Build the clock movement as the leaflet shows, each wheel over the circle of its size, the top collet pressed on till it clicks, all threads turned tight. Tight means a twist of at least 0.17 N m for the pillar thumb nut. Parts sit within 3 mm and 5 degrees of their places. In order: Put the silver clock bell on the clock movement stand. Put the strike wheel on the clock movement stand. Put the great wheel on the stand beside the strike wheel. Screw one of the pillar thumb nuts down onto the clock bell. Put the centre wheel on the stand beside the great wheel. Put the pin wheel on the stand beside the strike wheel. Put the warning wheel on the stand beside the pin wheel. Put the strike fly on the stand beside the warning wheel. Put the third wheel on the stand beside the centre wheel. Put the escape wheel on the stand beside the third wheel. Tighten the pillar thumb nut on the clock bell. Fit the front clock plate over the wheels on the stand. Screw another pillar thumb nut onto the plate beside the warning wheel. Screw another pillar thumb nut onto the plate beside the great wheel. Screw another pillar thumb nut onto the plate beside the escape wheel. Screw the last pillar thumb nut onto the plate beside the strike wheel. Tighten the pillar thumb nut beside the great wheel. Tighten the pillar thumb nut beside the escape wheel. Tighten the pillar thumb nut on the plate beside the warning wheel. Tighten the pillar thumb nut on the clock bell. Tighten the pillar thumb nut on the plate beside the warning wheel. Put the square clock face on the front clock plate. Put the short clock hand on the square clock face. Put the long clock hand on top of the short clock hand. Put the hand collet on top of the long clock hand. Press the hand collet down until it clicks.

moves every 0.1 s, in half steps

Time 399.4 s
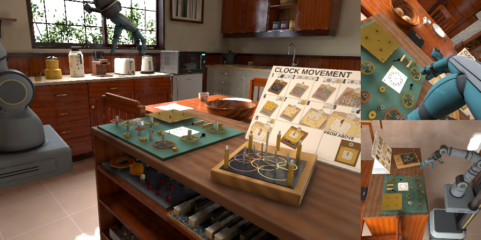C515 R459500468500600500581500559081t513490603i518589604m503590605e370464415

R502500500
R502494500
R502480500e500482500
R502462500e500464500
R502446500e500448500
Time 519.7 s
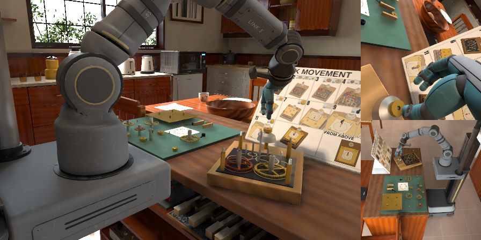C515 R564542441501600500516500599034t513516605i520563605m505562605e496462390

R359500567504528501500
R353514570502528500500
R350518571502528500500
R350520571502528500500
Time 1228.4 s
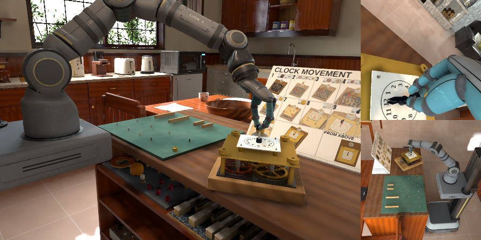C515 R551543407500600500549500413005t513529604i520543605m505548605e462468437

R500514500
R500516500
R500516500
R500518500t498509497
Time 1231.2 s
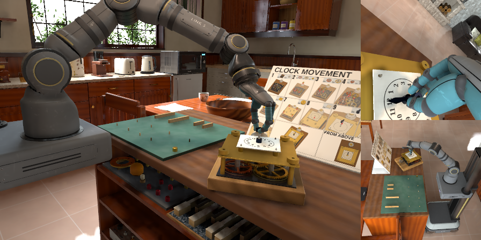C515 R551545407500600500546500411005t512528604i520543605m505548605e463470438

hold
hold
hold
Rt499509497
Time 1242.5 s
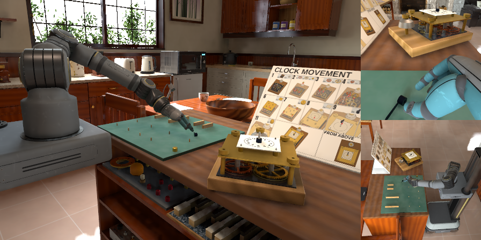C515 R510567480563574523534500406014t512521605i513557605m505537563e403496477

R523528507498500500500
R523526507
R520520505
R516516504
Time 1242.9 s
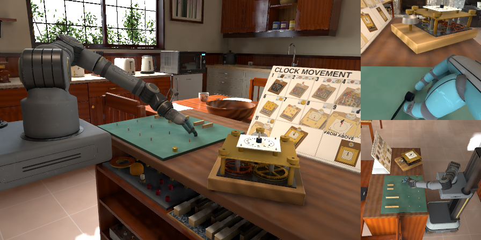C515 R513572482563574522534499406014t513521605i513557605m505537563e406500479

hold
R506506501
hold
hold
hold
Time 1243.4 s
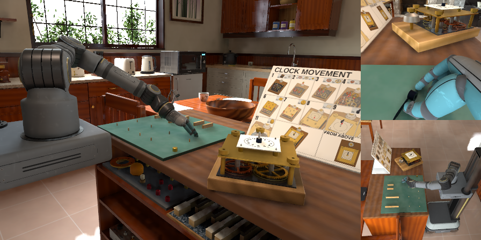C515 R514573482563574522534499406014t513521605i513557605m505537563e407502479

Rt500504500i500498500
Rt500506500i500496500
Rt500506500i500495500
Rt500506500i500495500
Rt500505500i500495500
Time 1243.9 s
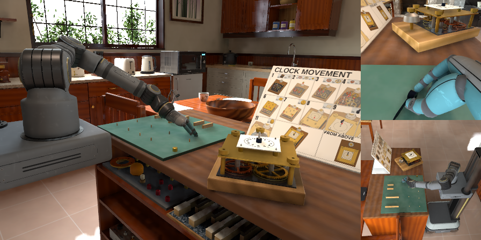C515 R514573482563574522534500406006t513527605i513553605m505537563e407502479

Rt500505500i500495500
Rt500501500i500499500
Rt500505498i501495498m500500498
Rm500500497
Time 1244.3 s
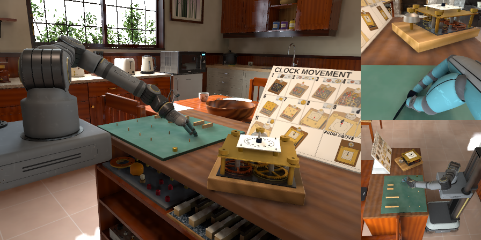C515 R514573482563574522534500406003t513529605i513551606m505537562e407502479

Rt500507498i501493498
Ri501494499m500500497
Rm500500497
hold
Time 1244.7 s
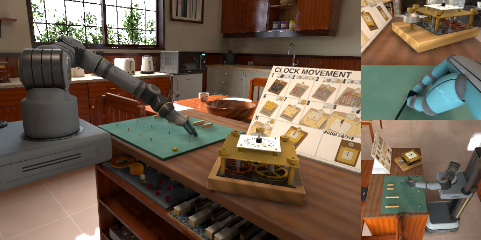C515 R514573482563574522534500406002t513530605i513550606m505537559e407502479

Rm500500498
Rm500500498
Rt501506498
hold
hold
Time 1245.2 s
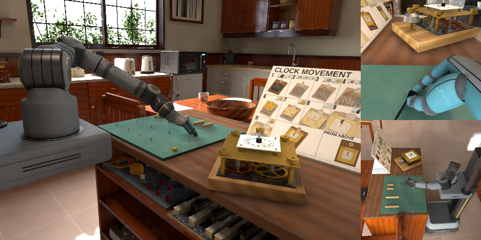C515 R514573482563574522534500406001t513530604i513550606m505537556e407502479

hold
R504484499
R504470501500498502500
R506462501490488515500
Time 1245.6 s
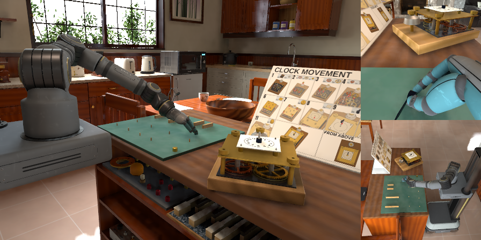C515 R514570482563574523534500406001t513530604i513550606m505537556e407500479

R506468501478478529500
R510478501468468540500
R512488502461464547500
R512492504461460549500
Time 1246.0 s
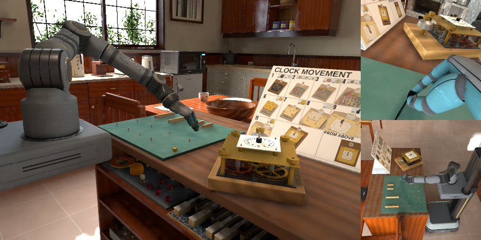C515 R515567482542589517550493414001t513530604i513550606m505537556e414490477

R510494503459460551500
R510496503461460551500
R511496506459460551500
R511498506461460551500
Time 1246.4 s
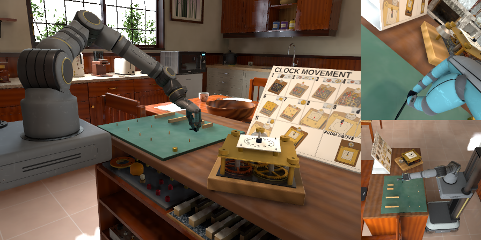C515 R515567483514599502569492428001t513530604i513550606m505537556e425483474

R511498506461460551500
R509500505461460551500
R509500505461460551500
R507500507459460551500
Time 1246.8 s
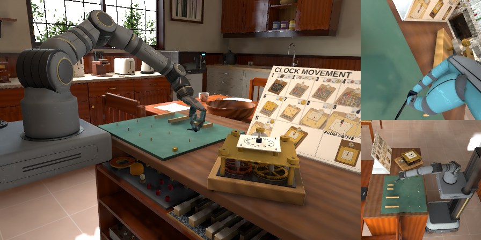C515 R516567483488597480584499446001t513530604i513550606m505537556e436483472

R507502507459460551500
R507502507459460549500
R507506505461460547500
R505518505471468538500
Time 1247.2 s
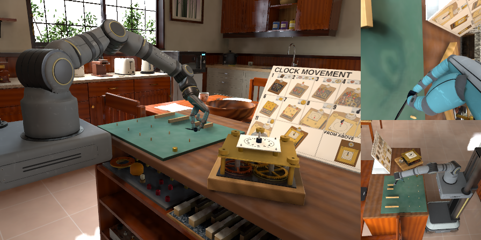C515 R516567483471584455593513465001t513530604i513550606m505537556e445490471

R504530503480478528500
R500528500
R500518498495496507500
hold
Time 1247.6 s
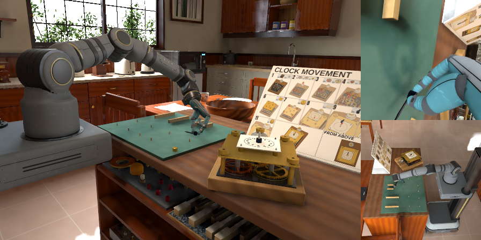C515 R516571483467578447593519470001t513530604i513550606m505537556e449496471

Ri501493498
R500500500
hold
R500502500
R500506500
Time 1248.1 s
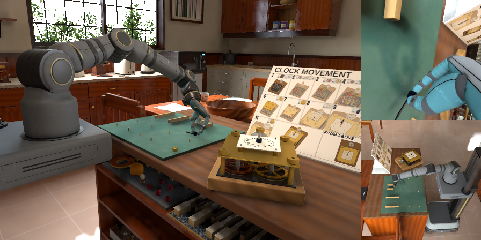C515 R516571483467578447593520470001t513530604i514550606m505537556e449496471

R500512500
hold
hold
hold
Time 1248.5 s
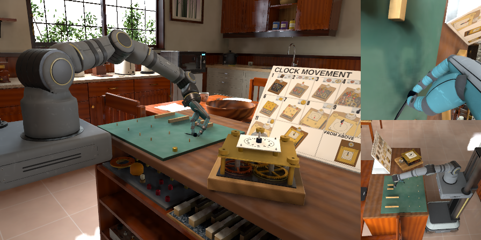C515 R516572484467578447593519470001t513530604i514550606m505537556e450497471

R500502498t501505499i501494498
Rt500502499i500497499
Rt500499500i500501500
hold
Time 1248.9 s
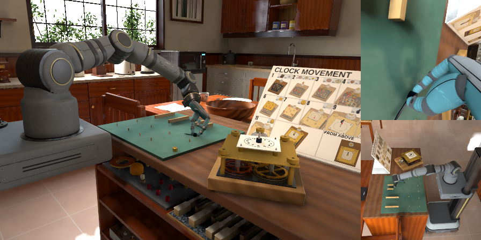C515 R516573483467578447593519470003t513528605i513549605m505537556e450497471

Rt500499500i500503500
Rt500499500i500504500
Rt500497499i499506500
Rt500493499i499510500m500499503
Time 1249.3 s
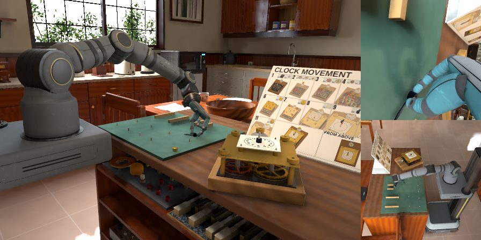C515 R516573483467578447593519470005t513526605i513551605m505537556e449497471

Rt500494500i499510501
Ri499510501m500499503
Rm500499503
Ri500507501m500500502
Ri500507501m500500502
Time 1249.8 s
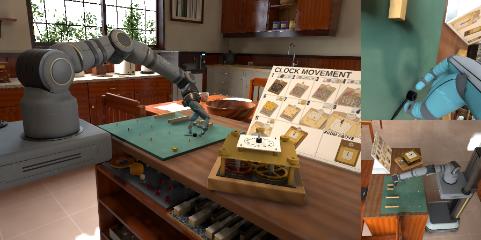C515 R516572483467578447593519470014t513520605i513557605m506536561e449497471

R504494501t500501500
R507484505500498500500m500501502
R511472512
R512464516i500499500
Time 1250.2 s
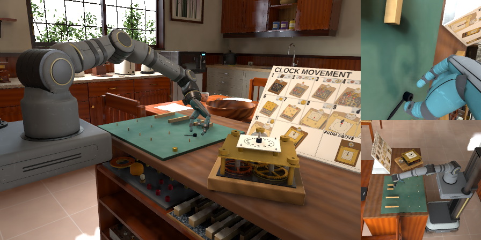C515 R517570485467578447594519471017t513521605i513564606m506537562e450497471

R512460518i500495500
R510462515
R509470511i500496500
hold
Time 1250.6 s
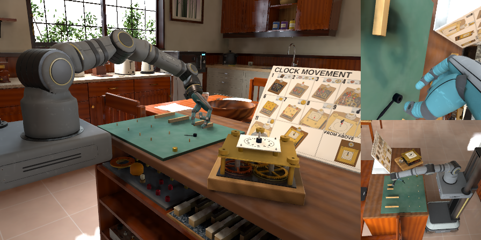C515 R519564487467578447594519471014t513521605i513559606m506537562e451497470

hold
hold
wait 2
Rt500495501i500506501m499500505
Rt500485502i500517501m499505521
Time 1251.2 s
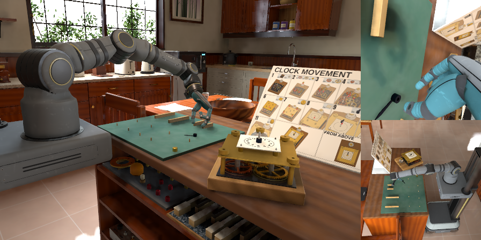C515 R519564487467578447594519471017t513519605i513561606m505536565e451497470

Rt500475500i505526500m498525538
Rt500473498i506524498m501544537
Ri504515497m503543524
Ri503507498m500533507
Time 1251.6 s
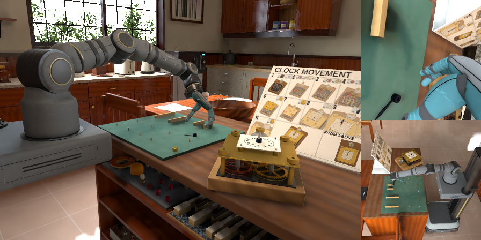C515 R519564487467578447594519471078t513492604i518587605m506577606e451497470

Rm500517500
hold
hold
R500482500t500507501i500496501m500497499
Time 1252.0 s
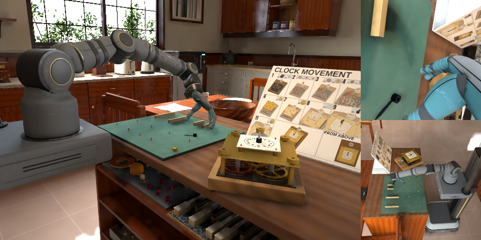C515 R519564487467578447594519471081t512490603i520589604m505589606e451497470

R502464500502498500500t500513501i500490501m500491500
R511456506510484497500t500515501i500488501m500489500
R519458511519466495500t500512500i500489500m500488500
R524474513529446492500t500511500i500490500m500488500
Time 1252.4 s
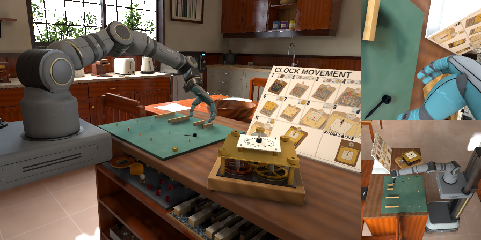C515 R521558488474582448596519481058t513506605i520575606m505576605e449491469

R526488514535434493500t500512500i500489500m500488500
R521498511539428493500t500514500i500489500m500488500
R516504504541426496500i500489500m500488500
R505506497543426498500t500503500i500495500m500495500
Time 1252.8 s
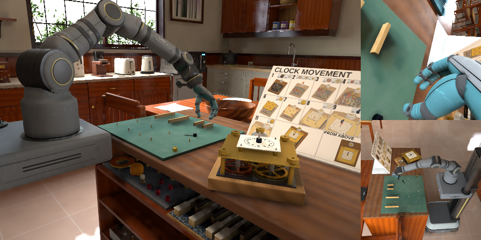C515 R525558490494592460596516523031t513519605i520562606m505562606e444476464

R496508487542426500500t500503500i500494500m500494500
R481506477542430504500t500504499i500497499m500497499
R470506470539432507500t501515496i500492498m500492497
R462504465535438509500t500504499i500497499m500498499
